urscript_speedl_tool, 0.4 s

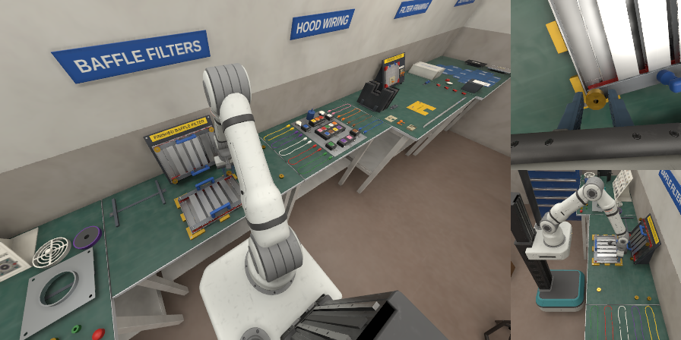R -144 717 580, -1 100 0, -94 -1 -35, 33. Base. Camera 769, 0 77 64, 100 0 0

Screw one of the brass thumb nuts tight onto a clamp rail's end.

speedl(in_tool([-0.002, 0.001, 0.000, -0.02, 0.01, -2.10]), a=5)
rq_move(178)
set_base([0.000, 0.000, 0.000])
